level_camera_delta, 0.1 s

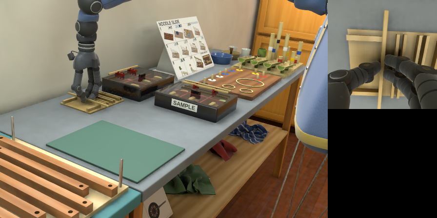R -257 487 1381, 0 100 0, 55 0 84, 2, tips 0 -13 177, 15 12 178, -15 12 178. Camera 520, 3 35 94, 100 -8 0

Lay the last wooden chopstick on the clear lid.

R500494500500500500498t500512495i500491497m500490496
